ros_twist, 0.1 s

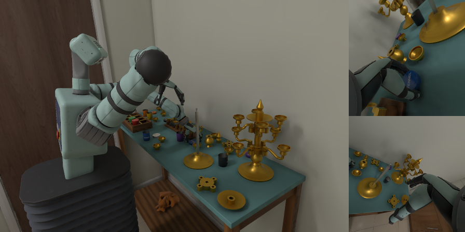R 360 -196 334, 0 0 -100, 82 -57 1, 81, tips 13 -10 103, 18 89 104, 3 90 105. L 593 -9 13, -1 0 -100, -62 78 0, 54, tips 13 -5 105, 18 -72 105, 3 -72 105. Base. Camera -51 -950 580, 46 82 -33, 86 -51 -6

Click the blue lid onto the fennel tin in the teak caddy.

right_twist: {linear: {x: 0.000, y: 0.000, z: 0.000}, angular: {x: 0.00, y: 0.00, z: 0.00}}
right_gripper: {position: 0.081}
right_thumb: {thumb_x: 0.000, thumb_y: 0.000, thumb_z: 0.000}
right_index: {index_x: 0.000, index_y: 0.000, index_z: 0.000}
right_middle: {middle_x: 0.000, middle_y: 0.000, middle_z: 0.000}
left_twist: {linear: {x: 0.000, y: 0.000, z: 0.000}, angular: {x: 0.00, y: 0.00, z: 0.00}}
left_gripper: {position: 0.047}
left_thumb: {thumb_x: 0.001, thumb_y: -0.024, thumb_z: 0.000}
left_index: {index_x: 0.000, index_y: 0.035, index_z: 0.000}
left_middle: {middle_x: 0.000, middle_y: 0.033, middle_z: 0.000}
cmd_vel: {linear: {x: 0.000, y: 0.000}, angular: {z: 0.00}}
